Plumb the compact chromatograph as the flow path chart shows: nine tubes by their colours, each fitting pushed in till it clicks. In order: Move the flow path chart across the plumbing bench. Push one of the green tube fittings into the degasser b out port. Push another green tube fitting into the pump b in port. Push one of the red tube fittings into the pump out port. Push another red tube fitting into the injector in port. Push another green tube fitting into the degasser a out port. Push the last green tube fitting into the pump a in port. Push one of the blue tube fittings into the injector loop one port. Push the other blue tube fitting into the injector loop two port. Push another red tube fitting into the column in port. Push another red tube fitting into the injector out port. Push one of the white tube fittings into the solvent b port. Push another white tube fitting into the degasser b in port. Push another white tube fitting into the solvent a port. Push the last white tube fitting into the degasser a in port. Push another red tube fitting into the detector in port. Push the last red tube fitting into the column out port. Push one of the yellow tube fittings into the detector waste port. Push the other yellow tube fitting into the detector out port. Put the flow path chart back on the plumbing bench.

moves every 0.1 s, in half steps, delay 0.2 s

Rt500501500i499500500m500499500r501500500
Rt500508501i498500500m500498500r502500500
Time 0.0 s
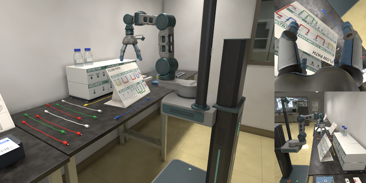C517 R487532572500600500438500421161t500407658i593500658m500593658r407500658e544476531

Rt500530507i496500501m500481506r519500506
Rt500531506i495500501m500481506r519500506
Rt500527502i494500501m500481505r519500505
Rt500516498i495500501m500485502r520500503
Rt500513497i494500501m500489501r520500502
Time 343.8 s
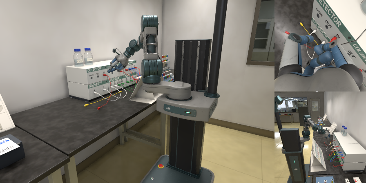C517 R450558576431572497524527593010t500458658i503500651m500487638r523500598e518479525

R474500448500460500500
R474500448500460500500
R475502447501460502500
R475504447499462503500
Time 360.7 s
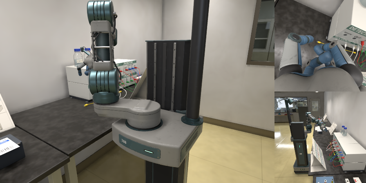C517 R419554522448575541580527553010t500458657i503500651m500487638r523500598e465476434

R488574539481546495500
R483586539482552492500e453530547
R479592537485558490500e440540545
R474594528493562488500e428548538
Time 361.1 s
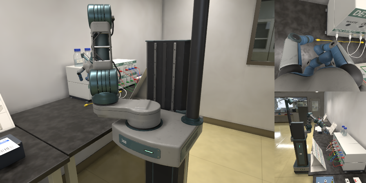C517 R417567530462582542592529525010t500458657i503500651m500487638r523500598e459480444

R472592520500562488500e419556527
R470586508508560486500e409564514
R469576494515554487500e410564503
R470562487522548490500e414568489
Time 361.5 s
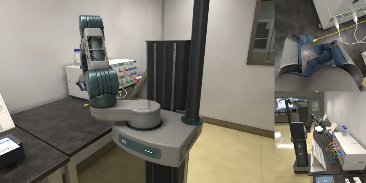C517 R413587536489587548596523482010t500459657i503500651m500487638r523500598e443492451

R474548482526542493500e422564480
R478536478527534494500e432562474
R481524479523526496500
R486516483517518497500
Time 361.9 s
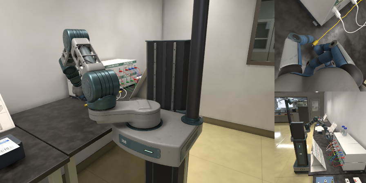C517 R408599534512579560586522455010t500458657i503500651m500487638r523500598e427505448

R491508489512510498500
hold
R501500497502502499500
hold
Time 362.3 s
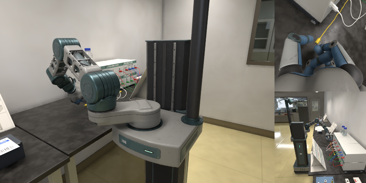C517 R405602531520572566581526448010t500458657i503500651m500487638r523500598e422510445

hold
R508518509
R514534517500502500500
R514538517
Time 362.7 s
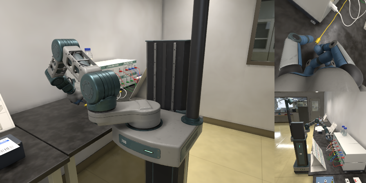C517 R405602531520572567581526447010t500458657i503500651m500487638r523500598e421511445

R506532510
R502526503
R501522502
hold
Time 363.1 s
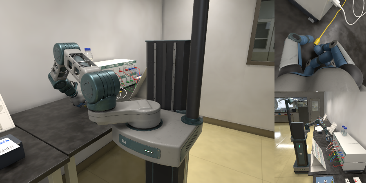C517 R408610534521572566580526446010t500458657i503500651m500487638r523500598e420516449

R502504499
hold
hold
Rt500514502
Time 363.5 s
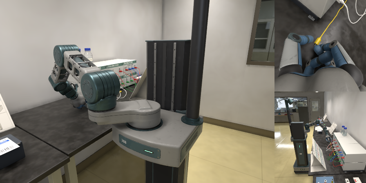C517 R408612534521572567580526447010t500458657i503500651m500487638r523500598e420517449

hold
Rt500516500
Rt500515498
Rt500521495
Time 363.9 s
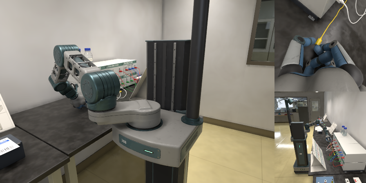C517 R407611534521571567580527447000t500470660i503500651m500487638r523500598e420516449

Rt500522493
Rt500526489
Rt500530484
hold
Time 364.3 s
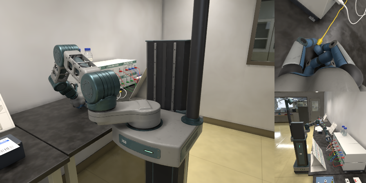C517 R407611534520571567580527447000t500473661i503500651m500487638r523500598e420516449

hold
hold
R504486491499496498500
R507464480500492500500
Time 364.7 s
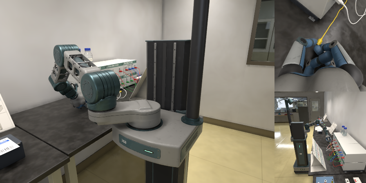C517 R407611534520571567580527447000t500474660i503500651m500487638r523500598e420516449

R511454455501484502500
R519464427500478500500
R513478408499476498500
R502486402499474498500
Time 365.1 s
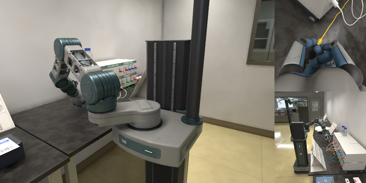C517 R410604526513571569585528456000t500474660i503500651m500487638r523500598e426506441

R490492400497474499500
R484494401497474499500
R476498401499474498500
R475500402499476498500
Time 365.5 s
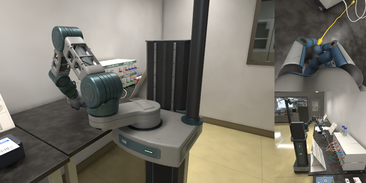C517 R408602505499571570593527473000t500474660i503500651m500487638r523500598e432497426

R473500403500476500500
R471500404500476500500
R471502404499474498500
R470502402499474498500
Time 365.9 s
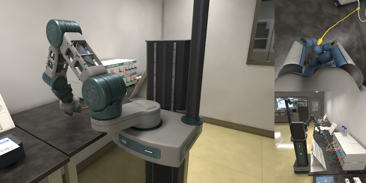C517 R403602484487571569596527491000t500474660i503500651m500487638r523500598e434494413

R471502404500474500500
R472506406500474500500
R473510407499474498500
R478516412497476499500
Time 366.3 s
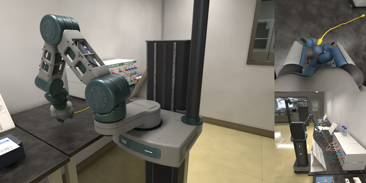C517 R397602463474571565596526509000t500474660i503500651m500487638r523500598e436492401

R483524429498480501500
R491532452500484500500
R495534475500490500500
R498528488500494500500
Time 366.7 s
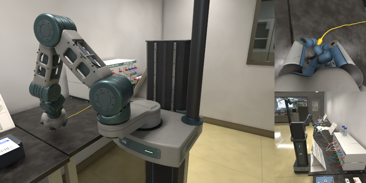C517 R393607448465572560594526523000t500474660i503500651m500487638r523500598e435495393

R498516497
hold
hold
hold
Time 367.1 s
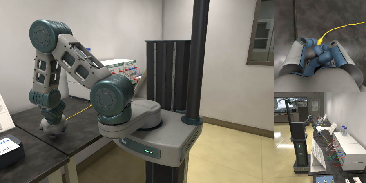C517 R393611446464572559593526526000t500474660i503500651m500487638r523500598e433497393

Rt500486498i486500489
Rt500490496i485500488
Rt500490496i485500489
Rt500484498
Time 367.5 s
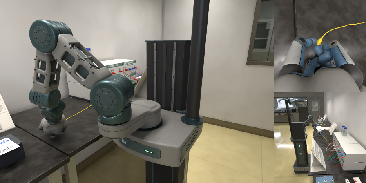C517 R393611447464572559593526526001t500467658i503500651m500487638r523500598e433497393

Rt500491501
Rt500497502
Rt500503501
Rt500503500
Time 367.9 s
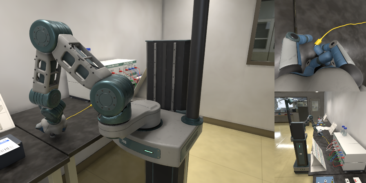C517 R393611447464572559593526526013t500455657i503500651m500487638r523500598e433497393

Rt500502500
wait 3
R502478503500502500500
R504454511500504500500
R512438534500510500500
